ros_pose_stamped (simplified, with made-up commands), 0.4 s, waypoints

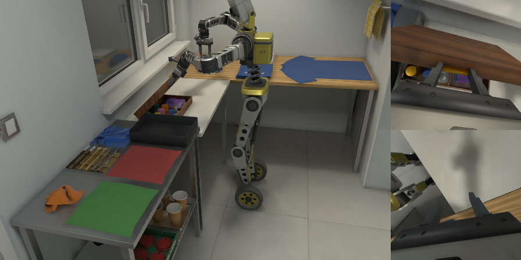R 356 -169 283, 0 0 -100, 97 -26 -1, 60. L 470 267 227, 59 -1 -80, -2 -100 0, 60. Base. Camera -233 2149 959, 25 -84 -48, -96 -26 -5
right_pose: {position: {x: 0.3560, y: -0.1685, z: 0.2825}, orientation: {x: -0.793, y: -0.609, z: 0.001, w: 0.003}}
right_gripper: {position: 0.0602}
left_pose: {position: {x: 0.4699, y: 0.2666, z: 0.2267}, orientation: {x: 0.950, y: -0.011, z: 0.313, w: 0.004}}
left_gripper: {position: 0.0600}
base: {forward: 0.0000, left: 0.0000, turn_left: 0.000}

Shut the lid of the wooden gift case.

right_pose: {position: {x: 0.3555, y: -0.1686, z: 0.2825}, orientation: {x: -0.791, y: -0.611, z: 0.000, w: 0.001}}
left_pose: {position: {x: 0.4421, y: 0.2683, z: 0.1973}, orientation: {x: 0.945, y: -0.012, z: 0.328, w: 0.003}}
left_gripper: {position: 0.0538}
base: {forward: -0.0002, left: 0.0000, turn_left: 0.000}
